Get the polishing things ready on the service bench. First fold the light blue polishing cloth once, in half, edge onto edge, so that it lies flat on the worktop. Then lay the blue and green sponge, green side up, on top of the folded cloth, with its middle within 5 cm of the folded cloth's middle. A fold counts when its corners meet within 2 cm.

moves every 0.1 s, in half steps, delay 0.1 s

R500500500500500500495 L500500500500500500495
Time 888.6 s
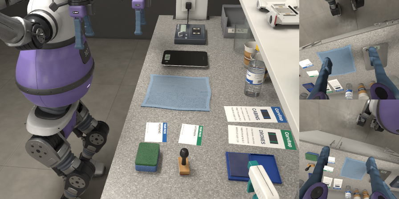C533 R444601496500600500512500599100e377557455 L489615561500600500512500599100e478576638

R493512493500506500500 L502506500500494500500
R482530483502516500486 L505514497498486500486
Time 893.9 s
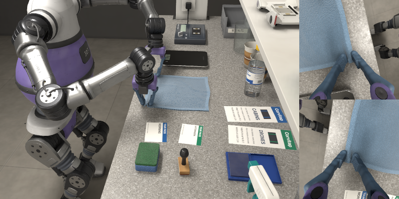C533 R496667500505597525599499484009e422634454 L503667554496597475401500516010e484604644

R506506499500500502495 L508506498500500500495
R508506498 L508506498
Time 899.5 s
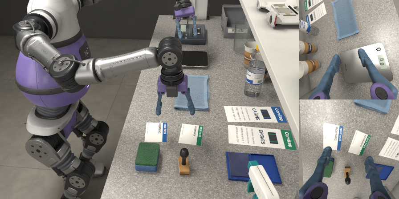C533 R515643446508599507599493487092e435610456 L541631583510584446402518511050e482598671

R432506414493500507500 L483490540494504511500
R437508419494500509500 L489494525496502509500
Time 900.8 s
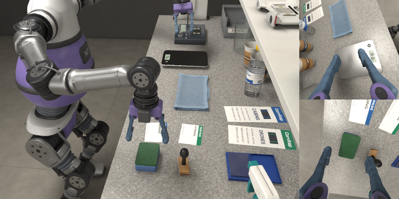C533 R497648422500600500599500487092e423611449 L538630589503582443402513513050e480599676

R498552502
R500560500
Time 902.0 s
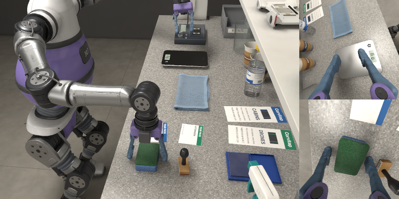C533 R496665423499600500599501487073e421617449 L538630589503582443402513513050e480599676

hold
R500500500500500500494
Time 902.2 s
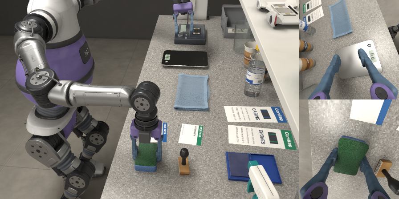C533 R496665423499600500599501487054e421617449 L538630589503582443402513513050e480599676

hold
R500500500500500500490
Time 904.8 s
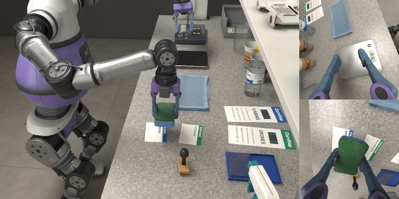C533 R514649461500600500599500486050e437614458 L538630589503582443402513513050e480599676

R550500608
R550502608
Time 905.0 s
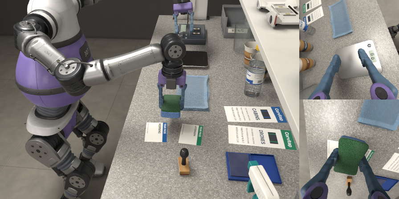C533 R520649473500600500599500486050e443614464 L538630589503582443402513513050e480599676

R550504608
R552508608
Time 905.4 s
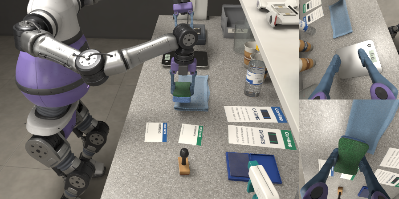C533 R531650497499600500599501486050e455613479 L538630589503582443402513513050e480599676

R547520605
R540526590
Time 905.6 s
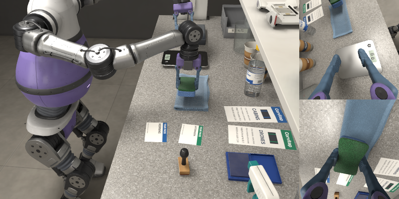C533 R536653509499600500599501485050e461613489 L538630589503582443402513513050e480599676

R534528571
R523532546
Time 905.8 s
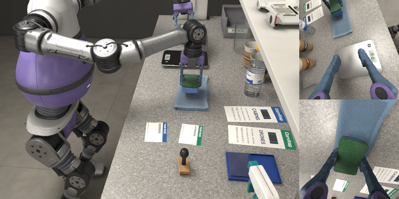C533 R540656517499600500599501485050e464612497 L538630589503582443402513513050e480599676

R513532526502500498500
R504528511
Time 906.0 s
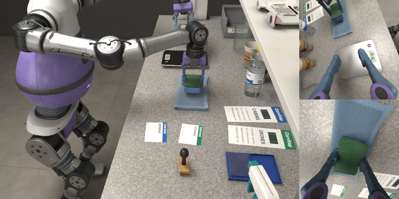C533 R542659520499600500599501485050e465613500 L538630589503582443402513513050e480599676

R500520502
R500510500
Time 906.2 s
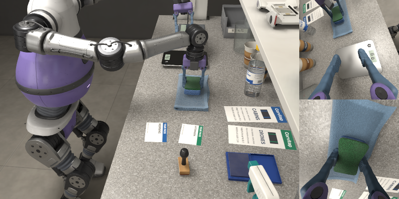C533 R542662520500600501599500485050e465615500 L538630589503582443402513513050e480599676

hold
hold
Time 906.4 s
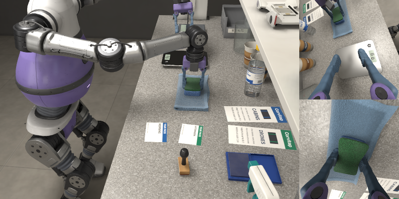C533 R542662520500600501599500485050e465615500 L538630589503582443402513513050e480599676

R500500498500500500532
hold
hold
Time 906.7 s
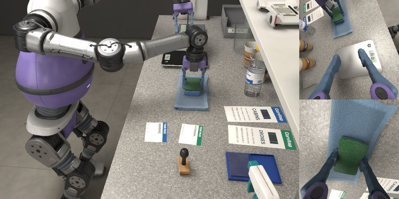C533 R542662520500600501599500485064e465615500 L538630589503582443402513513050e480599676

hold
hold
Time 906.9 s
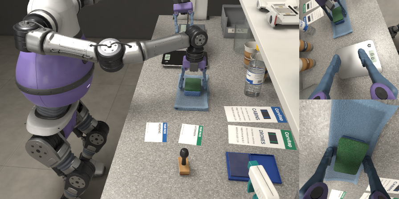C533 R542662520500600501599500485082e465615500 L538630589503582443402513513050e480599676

hold
R500498500
R500482500
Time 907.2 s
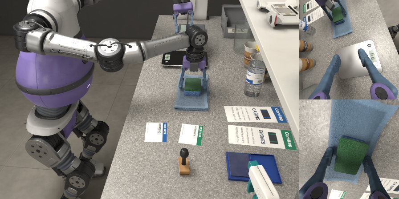C533 R542662520500600501599500485082e465615500 L538630589503582443402513513050e480599676

R498462500500500500504e500490500
R492438502
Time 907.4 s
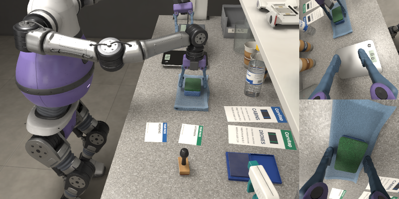C533 R542658520500600501599500485082e465614500 L538630589503582443402513513050e480599676

R484424501500500500506
R473420499
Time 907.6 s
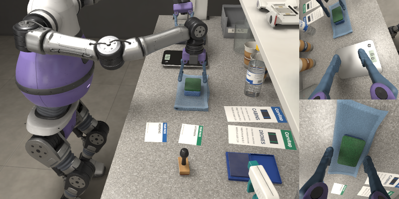C533 R540650520500600501599500485088e464611498 L538630589503582443402513513050e480599676

R464424501
R453430501e485472456
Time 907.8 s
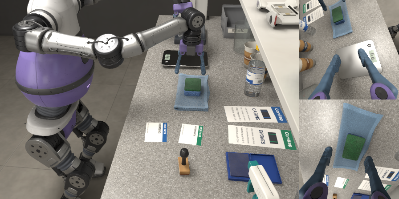C533 R536641521500600501599500485088e463608494 L538630589503582443402513513050e480599676

R447436500e479462447 Le500496500
R449452500e478462451
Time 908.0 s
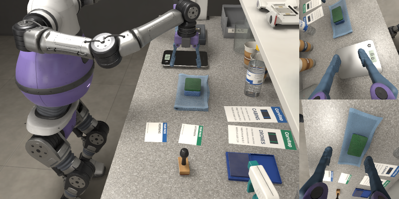C533 R530634521501600501599499485088e461604488 L538630589503582443402513513050e480599676

R455470501e482474463
R476484501e490488482
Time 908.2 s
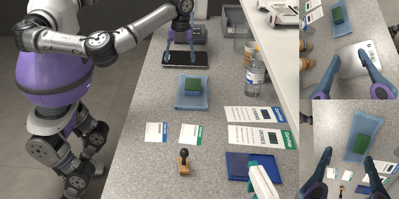C533 R525630521501600500599499485088e459601484 L538630589503582443402513513050e480599676

R492496500e499494496
hold
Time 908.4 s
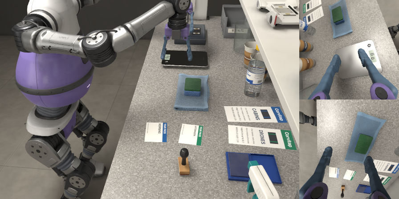C533 R524630521500600501599500485088e458601483 L538630589503582443402513513050e480599676

hold
hold
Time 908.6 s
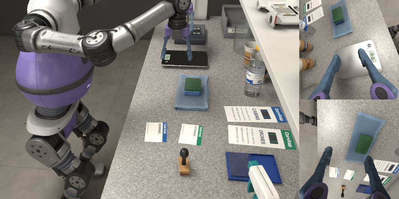C533 R524630521500600501599500485088e458601483 L538630589503582443402513513050e480599676

hold
L500500500
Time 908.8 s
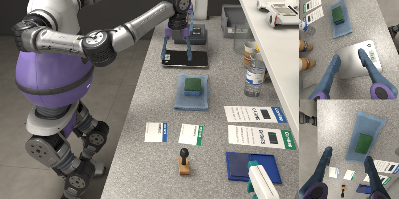C533 R524630521500600501599500485088e458601483 L538630589503582443402513513050e480599676

hold
hold
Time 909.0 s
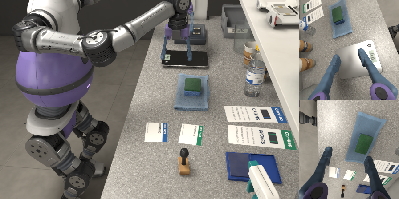C533 R524630521500600501599500485088e458601483 L538630589503582443402513513050e480599676

hold
hold
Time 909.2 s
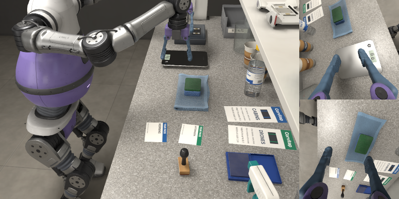C533 R524630521500600501599500485088e458601483 L538630589503582443402513513050e480599676

hold
hold
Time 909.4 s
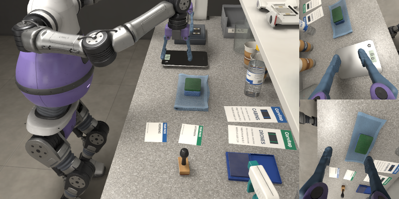C533 R524630521500600501599500485088e458601483 L538630589503582443402513513050e480599676

done
